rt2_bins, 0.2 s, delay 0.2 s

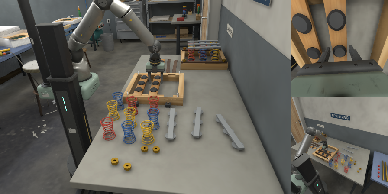R 82 -490 59, 0 1 -100, 1 -100 -1, 62. Base. Camera -1129 -676 628, 86 18 -48, 18 -98 -6

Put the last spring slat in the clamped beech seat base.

0 167 129 135 128 128 128 112 128 128 128
